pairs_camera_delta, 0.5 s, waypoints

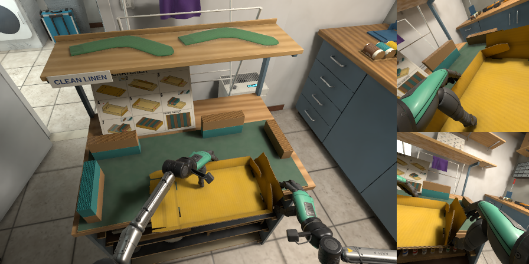R 278 223 769, -35 10 93, 23 -95 19, 58, tips 15 11 124, 21 84 125, 4 84 126, -12 85 121, -28 87 110. L 40 154 869, 26 61 75, -45 76 -46, 96, tips 15 11 122, 22 -106 124, 4 -106 125, -12 -107 121, -28 -104 103. Base. Camera 1643, 1 -67 -74

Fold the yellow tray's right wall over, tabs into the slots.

R: position x=-38 y=-11 z=+8 rotation rx=+3.4 ry=+0.7 rz=-3.7 grip=+2 thumb thumb_x=+1 thumb_y=-3 thumb_z=+0 index index_x=-1 index_y=+0 index_z=+0 middle middle_x=+0 middle_y=+0 middle_z=+0 ring ring_x=+0 ring_y=+0 ring_z=+0 little little_x=+0 little_y=+0 little_z=+0 | L: position x=+3 y=+7 z=+5 rotation rx=+0.9 ry=+2.2 rz=+2.6 thumb thumb_x=-4 thumb_y=-4 thumb_z=+0 index index_x=+1 index_y=+4 index_z=+2 middle middle_x=+0 middle_y=+0 middle_z=+0 ring ring_x=+0 ring_y=+0 ring_z=+0 little little_x=+0 little_y=-1 little_z=-1 | base forward=+0 left=+0 turn_left=+0.0
